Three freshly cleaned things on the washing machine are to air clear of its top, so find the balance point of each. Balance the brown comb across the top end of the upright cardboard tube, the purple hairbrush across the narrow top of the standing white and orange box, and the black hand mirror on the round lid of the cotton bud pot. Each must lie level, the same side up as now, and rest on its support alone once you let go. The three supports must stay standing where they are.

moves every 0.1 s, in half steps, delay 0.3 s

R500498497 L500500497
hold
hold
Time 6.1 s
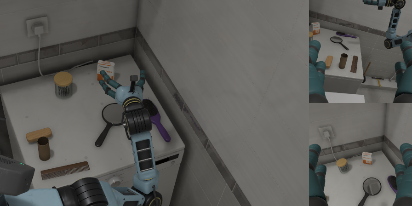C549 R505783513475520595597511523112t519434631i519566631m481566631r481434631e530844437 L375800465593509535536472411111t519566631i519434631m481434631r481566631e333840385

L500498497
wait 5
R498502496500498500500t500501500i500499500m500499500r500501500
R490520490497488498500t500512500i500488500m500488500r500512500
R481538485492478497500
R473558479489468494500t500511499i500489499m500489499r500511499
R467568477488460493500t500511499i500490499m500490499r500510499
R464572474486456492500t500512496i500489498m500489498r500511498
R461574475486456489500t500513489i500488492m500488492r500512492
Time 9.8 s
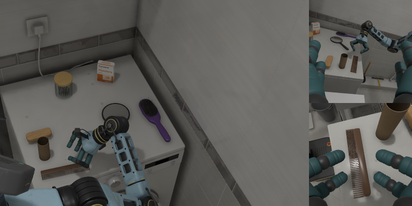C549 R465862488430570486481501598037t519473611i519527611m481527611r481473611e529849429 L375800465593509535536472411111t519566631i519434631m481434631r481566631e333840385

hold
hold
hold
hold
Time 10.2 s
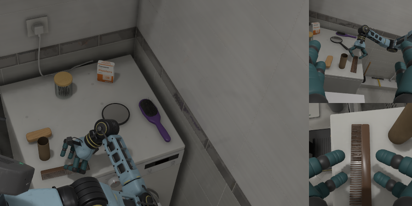C549 R460872485437574477466500594037t519473611i519527611m481527611r481473611e528849430 L375800465593509535536472411111t519566631i519434631m481434631r481566631e333840385

R498498499
hold
R500498497
hold
hold
R500498497
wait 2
R500500497
R495504496
R494508495
R494510495e491508498
R494512495
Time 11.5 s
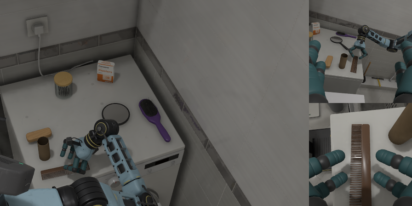C549 R460872485437574477466500594037t519473611i519527611m481527611r481473611e528849430 L375800465593509535536472411111t519566631i519434631m481434631r481566631e333840385

R492512494
R492510494500502497500
R494510495
R495512496
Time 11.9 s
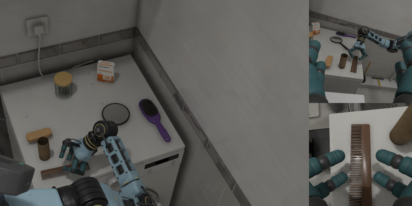C549 R459873484437574477466500594037t519473611i519527611m481527611r481473611e527850430 L375800465593509535536472411111t519566631i519434631m481434631r481566631e333840385

R495512496
R495514496
R495512496
R498512496
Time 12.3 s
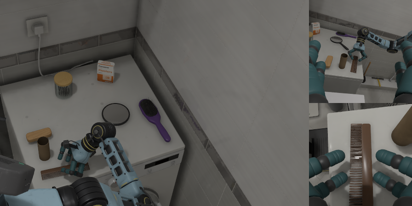C549 R458876484437575478467500594037t519473611i519527611m481527611r481473611e527851429 L375800465593509535536472411111t519566631i519434631m481434631r481566631e333840385

R500510497
R500508497
R500506497
R500504497
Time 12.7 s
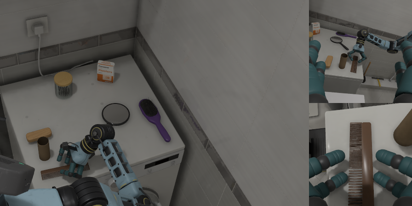C549 R457878484437575478467501594037t519473611i519527611m481527611r481473611e527851429 L375800465593509535536472411111t519566631i519434631m481434631r481566631e333840385

R501504498
R501506498
R501498498
hold
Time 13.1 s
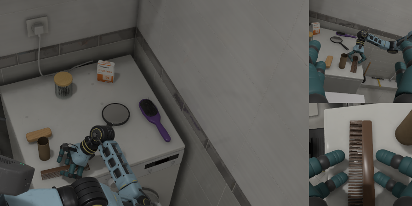C549 R457880483437575478467500594037t519473611i519527611m481527611r481473611e527851429 L375800465593509535536472411111t519566631i519434631m481434631r481566631e333840385

hold
hold
hold
hold
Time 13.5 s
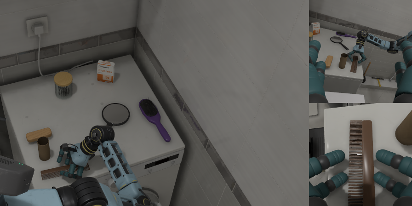C549 R457880483438575478467500594037t519473611i519527611m481527611r481473611e527851429 L375800465593509535536472411111t519566631i519434631m481434631r481566631e333840385

R498500499500500503500t500503498i500497498m500497498r500503498
R498502499t500510498i500490498m500490498r500510498
R498504499t500510498m500490498r500510498
Rt500509500i500490499m500494499r500504500
Rt500505500i500494499m500501499r500496500
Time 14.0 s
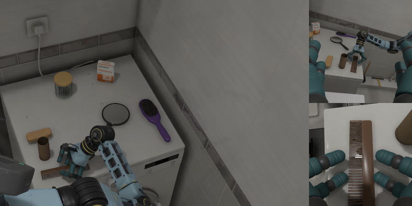C549 R457880483437574478467500594034t519475610i519525610m481525610r481474610e527851429 L375800465593509535536472411111t519566631i519434631m481434631r481566631e333840385

R501504498500498500500t500501500i500499500m500498499r500502499
Rt500502497i500496496m500492495r500509495
Rt500508494i500488491m500483490r500518490
Rt500512490i500482484m500477483r500524482
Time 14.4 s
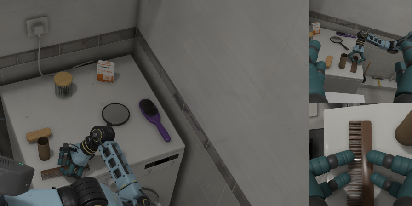C549 R457880484437574478467500594013t519485609i519515609m481522610r481477610e527851429 L375800465593509535536472411111t519566631i519434631m481434631r481566631e333840385

Rt500510492i500484487m500475481r500525480
Rt500505495i500492495m500476481r500525481
Rt500502497i500498500m500479485r500521485
Rt500499500i500502503m500483490r500517490
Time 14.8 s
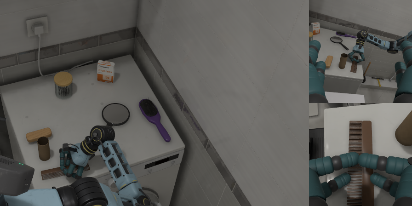C549 R457880483437574478466500594000t519493604i519504600m481521609r481478610e527851429 L375800465593509535536472411111t519566631i519434631m481434631r481566631e333840385

Rt500496502i500506505m500488494r500513494
Rt500494503i500510506m500493497r500507497
Rt500494503i500510505m500494498r500506498
Rt500501499i500500499m500487493r500513493
Rt500508495i500490492m500480487r500520487
Rt500512490i500484485m500475480r500525480
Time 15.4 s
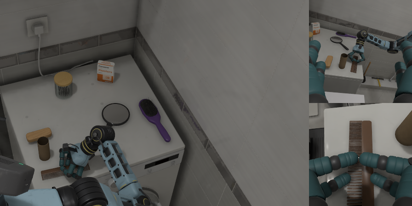C549 R457880483437574478466500594003t519489606i519508605m481522610r481478610e527851429 L375800465593509535536472411111t519566631i519434631m481434631r481566631e333840385

Rt500508494i500487490
Rt500503496i500495497m500477482r500524482
R500494497t500500499i500500501m500480487r500520487
R500476497t500497501i500504503m500485491r500515491
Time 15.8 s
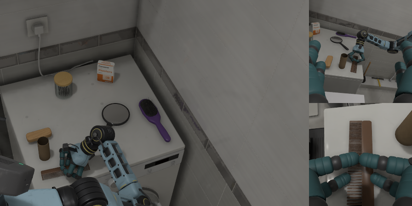C549 R457880483437574478466500594000t519493604i519504601m481521610r481478610e527851429 L375800465593509535536472411111t519566631i519434631m481434631r481566631e333840385

R498448499t500495502i500508505m500490495r500510495
R498418499t500493504i500511507m500494498r500506498
R500396497500506500500t500498501i500504502m500489494r500511494e504486524
R500380497500520500500t500505496i500493495m500482488r500518488e505488519
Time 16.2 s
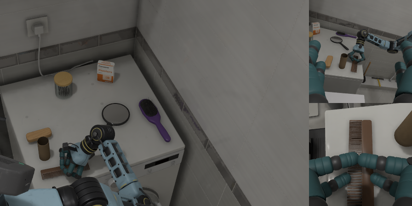C549 R457878484437574477466500594000t519491605i519505602m481522610r481478610e527851429 L375800465593509535536472411111t519566631i519434631m481434631r481566631e333840385

R497372500500530500500t500511490i500485486m500476480r500524480e515478520
R490368503499538502500t500509492i500486488m500475479r500525479e527462531
R473376515499540502500t500506495i500493496m500476480r500524480
R453394531499540502500t500502497i500499501m500479484r500522484
